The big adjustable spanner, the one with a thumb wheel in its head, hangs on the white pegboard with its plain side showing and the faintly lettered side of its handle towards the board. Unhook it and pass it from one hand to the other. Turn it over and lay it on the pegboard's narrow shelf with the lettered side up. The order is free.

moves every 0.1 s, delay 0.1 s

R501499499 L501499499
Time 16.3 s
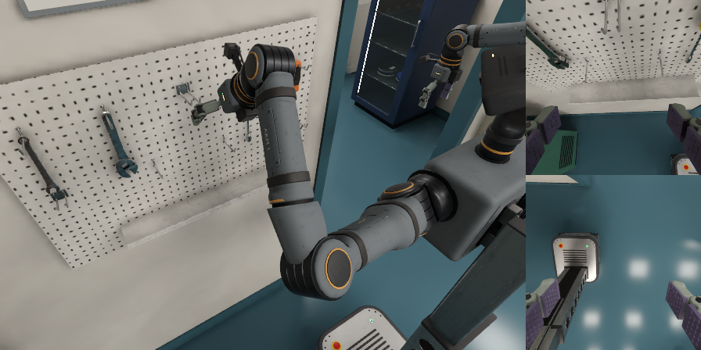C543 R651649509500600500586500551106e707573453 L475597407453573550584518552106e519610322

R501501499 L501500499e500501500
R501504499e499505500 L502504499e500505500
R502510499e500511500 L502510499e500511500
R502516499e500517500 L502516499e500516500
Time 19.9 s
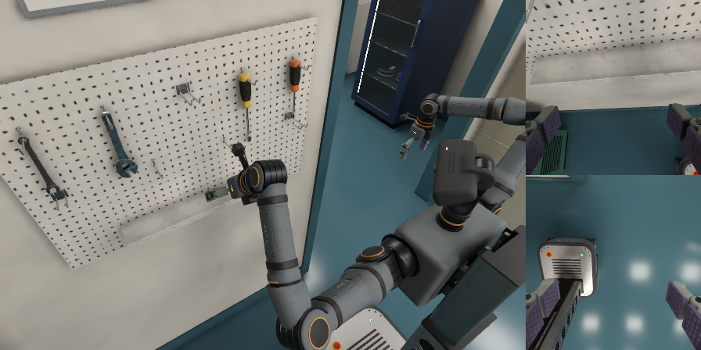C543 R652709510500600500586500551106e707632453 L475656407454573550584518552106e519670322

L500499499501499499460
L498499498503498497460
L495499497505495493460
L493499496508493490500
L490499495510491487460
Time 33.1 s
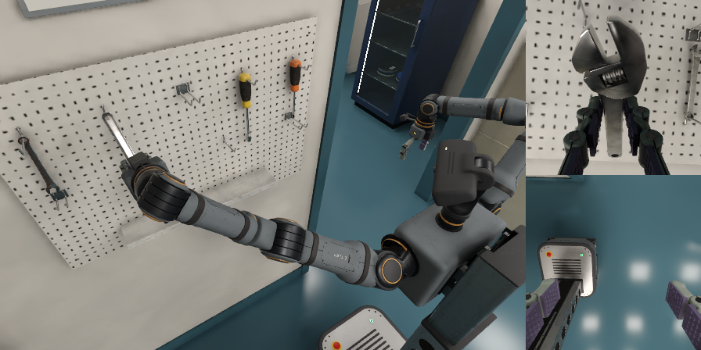C543 R651709509500600500586500551106e707633453 L428614389448535578420510442024e510653364

R500489501500505508460 L510489492500500502500
R498486501500506512460 L514483492500500505500
R495483500499507517460 L518476497500499510500
R492482499498508520460 L521471504499499514500
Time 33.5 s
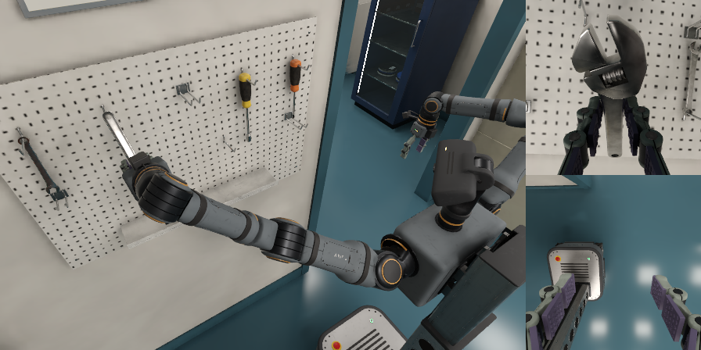C543 R651706510493600500588506548073e712636452 L430612387447535578419509442024e511652364

R488483496496507521473 L524469515498498519500
R484485494494505522500 L526469523497498522500
R480487491492503522500 L528471529497498524500
R478488489491501522500 L529474532497498525500
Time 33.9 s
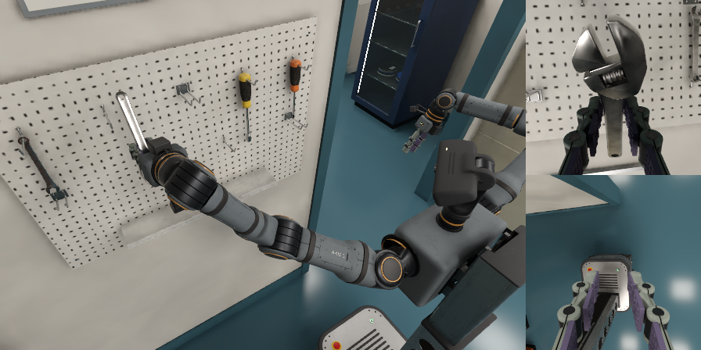C543 R647701509473596499588525541032e723649454 L436604389441527576420495440024e508657369

R477488487490500522500 L531476533497498525500
R476488485490499522500 L532478534497498525500
R475487484489497522500 L533480535498498525500
R474486483489496521500 L533482535498498525500
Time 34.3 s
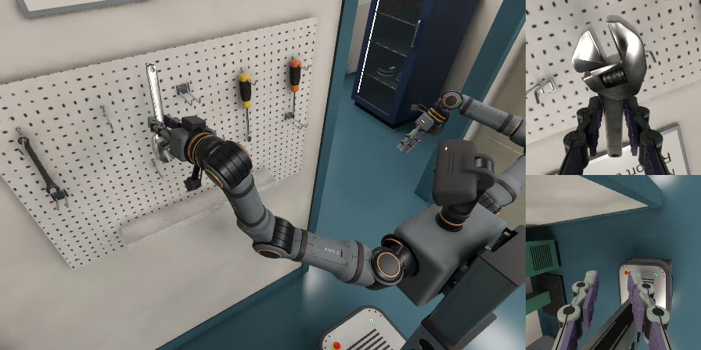C543 R639697506450586490579550535032e729664459 L445596400433512573427471438024e505665376

R474484483489496521500 L533484534499499525500
R475482482489496521500 L533485532499499525500
R476481482488495521500 L534485530500499526500
R478479483488495521500e490559522 L535485530500499526500
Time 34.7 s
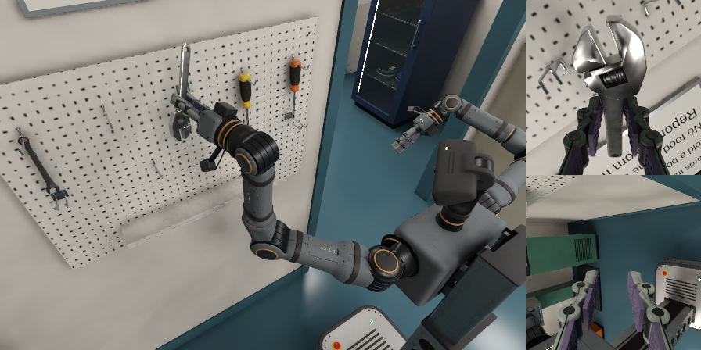C543 R630692501431569478563572530032e730677463 L456590412430494571440450437024e503674380

R480477485488495521500e482564524 L536486529501499526500
R480475486488494521500e479563523 L536487528501499525500
R482473487488494520500e477551519 L537489526501499525500
R483470488487494520500 L538490524501500525500
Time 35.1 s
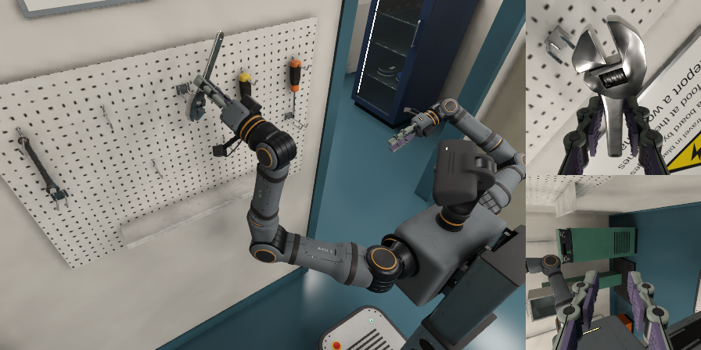C543 R623685495419548466542588522032e726695470 L467586422433474569459435436024e503682383

R484467489487495520500 L539491522501500526500
R486465491487495520500 L539492521501500526500
R487462494487495520500 L540493521501500525500
R487458498487494520500 L541495520501500525500
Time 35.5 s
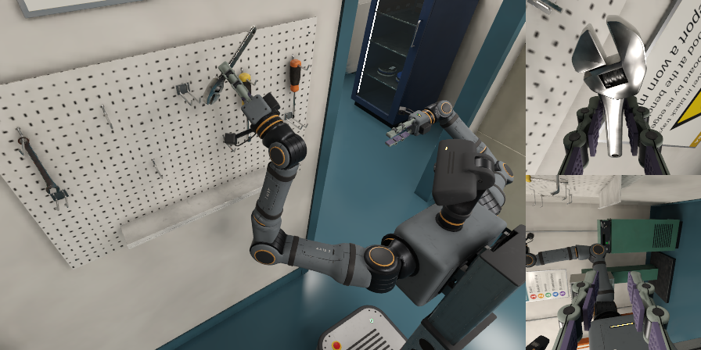C543 R616674492413519454517598509032e718709476 L481583431445453568482426435024e503689386

R486453501486494519500 L541497519501500525500
R484449503486493518500 L542499519502500525500
R481444504486494516500 L542502518502499525500
R478441505487494513500 L543504517502499525500
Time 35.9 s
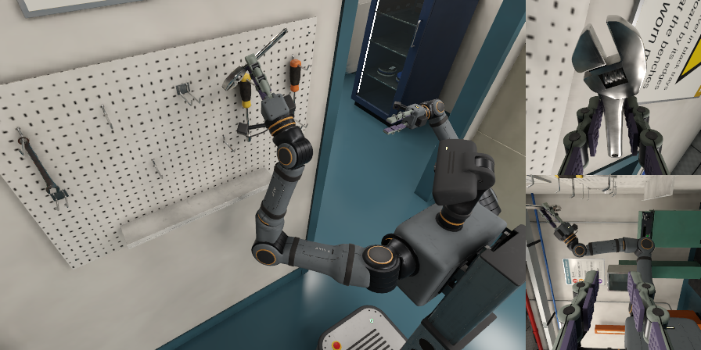C543 R611659492415493447496600494032e700721482 L495582439460438568504425434024e505696390

R475439503488494509500 L544506516502499526500
R471439501489494505500 L544507515502499526500
R468440497491495501500 L545510514503498525500
R465442493492496498500 L546512514504498525500
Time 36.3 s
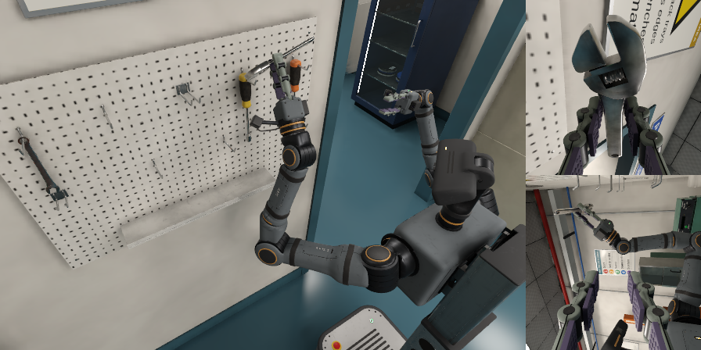C543 R603640494422476443485597479032e674721490 L509584445479428566526431432024e507703394

R464444488493497494500 L546515513504497524500
R463446483494497492500 L546517512505497524500
R463448478495498490500 L545519510506497522500
R463451474496500488500 L542519508507497521500
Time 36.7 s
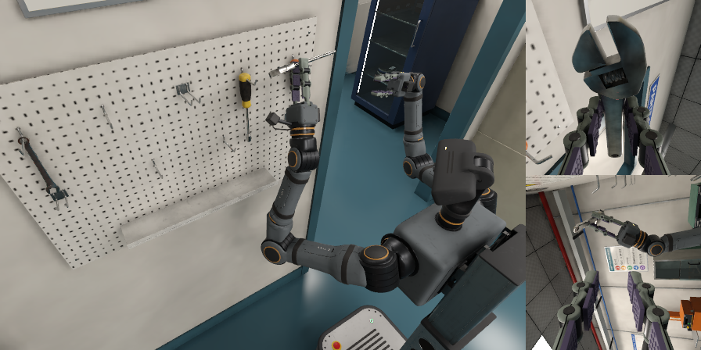C543 R590621491424475440491595471032e651708493 L524589450498421562546445431024e513712401

R466457473497501488500 L538518505507498518500
R470463474497502488500 L533516503506498515500
R478473479498502491500 L525512501505499511500
R485481485498502493500 L517507500503499507500
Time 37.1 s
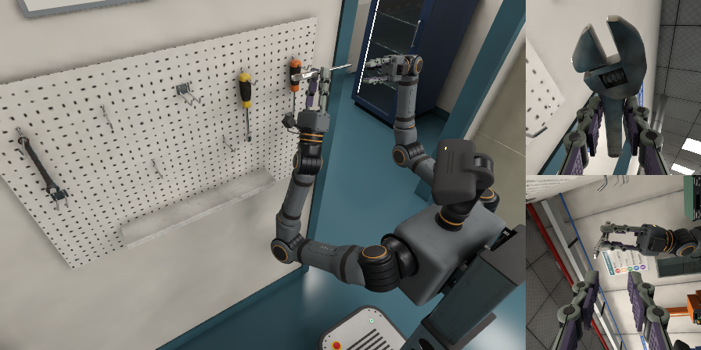C543 R578607482422483440505594467032e636692490 L537596452513418555558461429024e521722407

R493490492 L510503500
R498495496 L506500500501500502500
hold
hold
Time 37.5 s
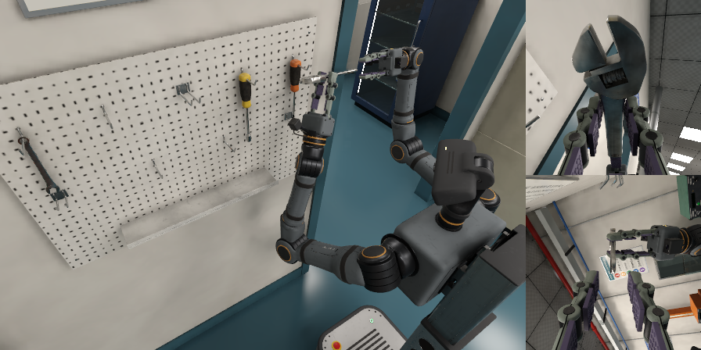C543 R574602478420487441510593466032e633686488 L541598452518417553561467428024e524724409

hold
hold
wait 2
R503498499 L501499498
hold
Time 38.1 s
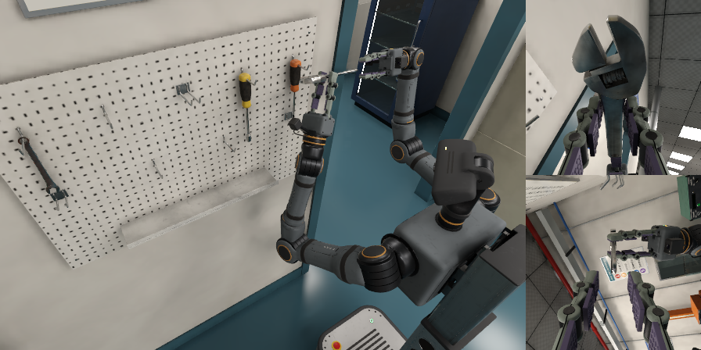C543 R574602478420487441510593465032e633686488 L541598453518417553561468428024e524724409

L501499498
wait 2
L501499499
R501501499 L501501499
R501505499e500505500 L501504499e500505501
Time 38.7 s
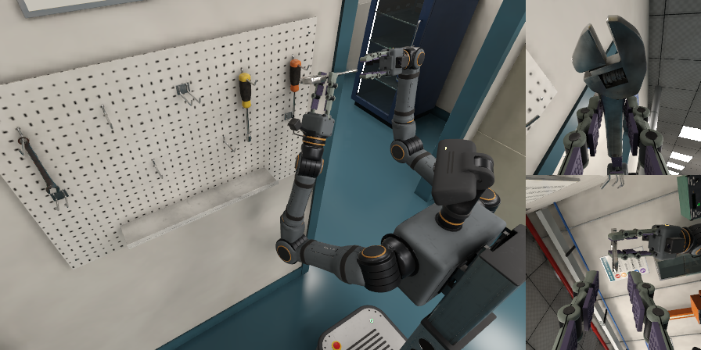C543 R574602478420487441510593465032e633685489 L541598452518417553561468428024e524725408

R501510499e500510500 L501509498e500510501
R502515499e500515500 L501514498e501515502
R502519499e500520500 L502518499e501520502
R502524499e500525500 L502523499e501524500
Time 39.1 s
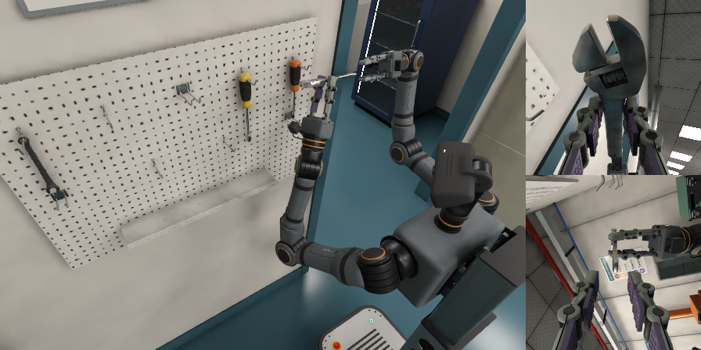C543 R574605478420487441510593465032e633688489 L541601452518417553561468428024e524728408

R501529499e500529500 L502528499e501528498
R501530499e500531500 L501529499e501530497
R501527499e500527500 L501526499e501527500
R501524498e500524500 L501523499500500500500e501525501
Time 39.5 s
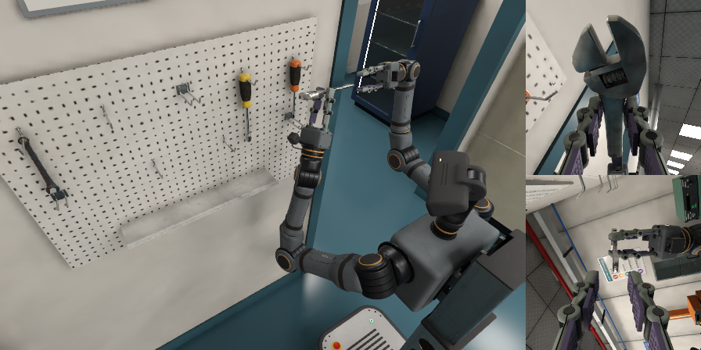C543 R574614479420487441510593465032e633698489 L541610452518417553561468428024e524737407

R502524498e500524500 L502523498e501524501
R502523498e500523500 L502522498e500524502
R502524499e500525500 L502523498e501525502
R501524499e500524500 L501523499e501525502
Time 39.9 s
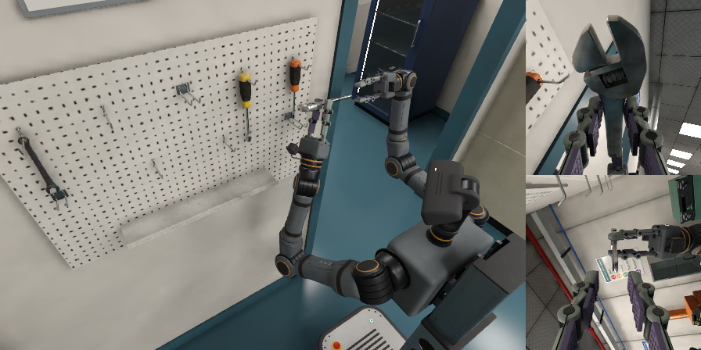C543 R574621478420487441510593465032e633706489 L541618452518417553561467428024e524745407

R501525499e500526500 L501525499e501526501
R501525499e500526500 L501524499e501526502
R501526499e500527500 L501526499e501527501
R502526499e500526500 L501525499e501527502
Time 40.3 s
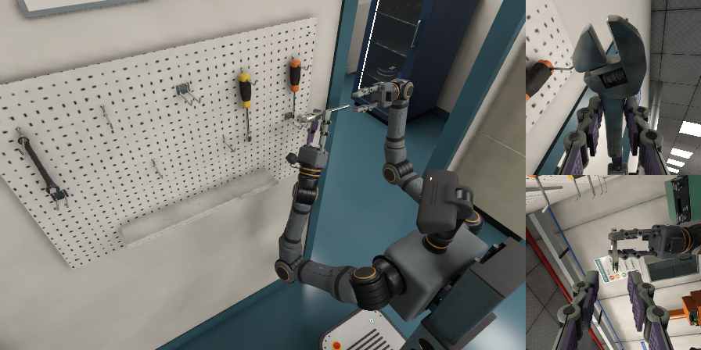C543 R574631478420487441510593465032e633715489 L541628452518417553561467428024e524754407

R502527499e500528500 L502526499e501528501
R502525499e500525500 L502523498e501525502
R501524499e500524500 L502523498e501525502
R501525499e500525500 L501524498e501526501
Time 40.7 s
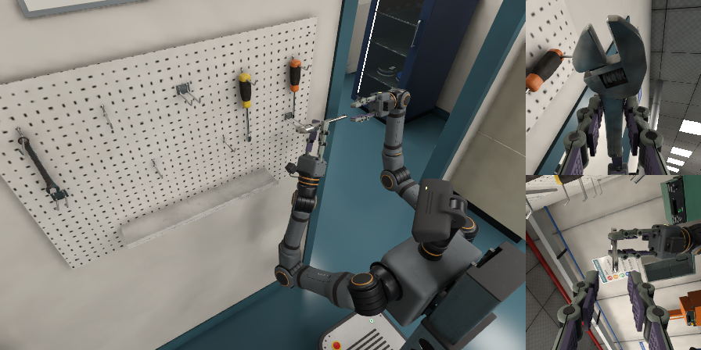C543 R574640478420487441510593465032e633724489 L541637453518417553561467428024e524763407

R501525498e500526500 L501525499e501527502
R501527499e500527500 L501526499e501527501
R501525499e500526500 L501525499e501526502
R501527499e500528500 L502526499e501528501
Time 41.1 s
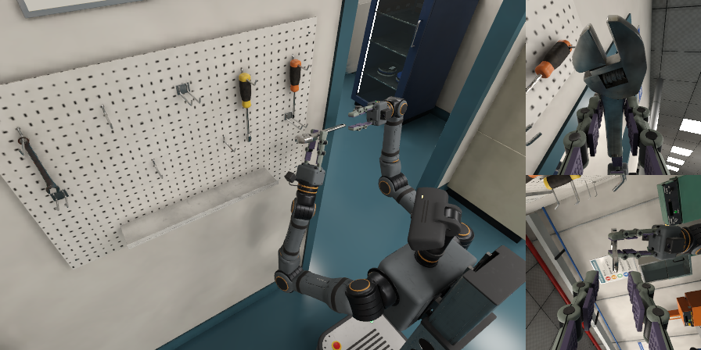C543 R574648478420487441510593465032e633733489 L541644452518417553561467428024e524771407

R502526499e500527500 L502525499e501527501
R501525499e500525500 L501523499e501525501
R502524499e500524500 L501523499e501525501
R501524499e500524500 L501523499e501525501
